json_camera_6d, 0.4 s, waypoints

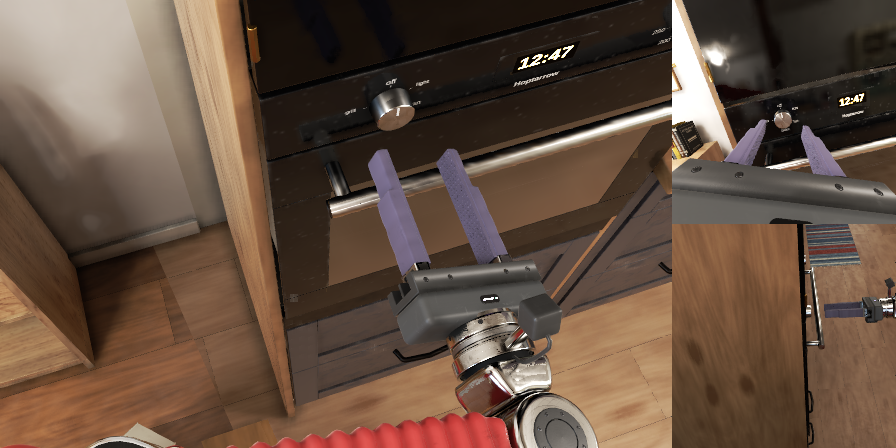R 76 -54 702, -28 -85 45, 89 -5 46, 66. Camera 1889, 2 -45 -89
{"arm": {"position": [0.076, -0.054, 0.702], "rotation": [0.365, -0.524, -0.769, 0.888, -0.052, 0.457], "gripper": 0.066}}

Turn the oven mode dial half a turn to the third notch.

{"arm": {"position": [0.074, -0.057, 0.704], "rotation": [0.361, -0.519, -0.774, 0.873, -0.105, 0.477], "gripper": 0.066}}
